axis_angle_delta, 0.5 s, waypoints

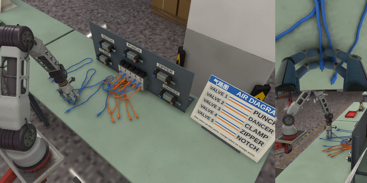R 667 205 1, 3 -13 -99, 22 -97 14, 15, tips 18 -15 131, 18 15 131, -18 15 131, -18 -15 131. Base. Camera 278 -740 1089, 50 45 -74, 65 -76 -2

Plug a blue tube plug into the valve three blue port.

position: -0.2 1.2 -0.1; rotation: 0.63 0.61 -0.49 10.0; thumb: 0.0 0.0 0.0; index: 0.0 -0.1 0.0; middle: 0.0 0.0 0.0; ring: 0.0 0.0 0.0
